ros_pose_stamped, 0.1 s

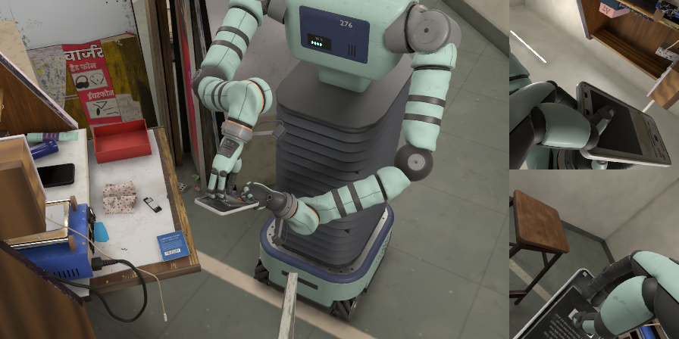R 646 1 216, 17 1 -98, 98 -3 17, 17, tips 13 25 105, 18 53 105, 3 55 106. L 583 8 154, 80 0 60, 24 92 -32, 0, tips 36 -49 94, 17 -35 102, 4 -25 95. Camera 1336 476 1034, -64 -38 -67, -50 87 -1
right_pose: {position: {x: 0.6464, y: 0.0005, z: 0.2163}, orientation: {x: 0.714, y: 0.695, z: 0.066, w: 0.057}}
right_gripper: {position: 0.0168}
right_thumb: {thumb_x: 0.0126, thumb_y: 0.0246, thumb_z: 0.1045}
right_index: {index_x: 0.0179, index_y: 0.0532, index_z: 0.1052}
right_middle: {middle_x: 0.0033, middle_y: 0.0548, middle_z: 0.1056}
left_pose: {position: {x: 0.5827, y: 0.0079, z: 0.1544}, orientation: {x: -0.091, y: 0.438, z: -0.183, w: 0.876}}
left_gripper: {position: 0.0000}
left_thumb: {thumb_x: 0.0357, thumb_y: -0.0493, thumb_z: 0.0941}
left_index: {index_x: 0.0166, index_y: -0.0351, index_z: 0.1022}
left_middle: {middle_x: 0.0044, middle_y: -0.0254, middle_z: 0.0949}

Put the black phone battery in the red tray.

right_pose: {position: {x: 0.6451, y: 0.0013, z: 0.2144}, orientation: {x: 0.714, y: 0.695, z: 0.064, w: 0.055}}
right_gripper: {position: 0.0018}
right_thumb: {thumb_x: 0.0126, thumb_y: 0.0248, thumb_z: 0.1049}
right_index: {index_x: 0.0179, index_y: 0.0502, index_z: 0.1042}
right_middle: {middle_x: 0.0036, middle_y: 0.0469, middle_z: 0.1025}
left_pose: {position: {x: 0.5853, y: 0.0086, z: 0.1571}, orientation: {x: -0.092, y: 0.435, z: -0.183, w: 0.877}}
left_thumb: {thumb_x: 0.0230, thumb_y: -0.0761, thumb_z: 0.0708}
left_index: {index_x: 0.0136, index_y: -0.0083, index_z: 0.0803}
left_middle: {middle_x: 0.0044, middle_y: -0.0252, middle_z: 0.0948}
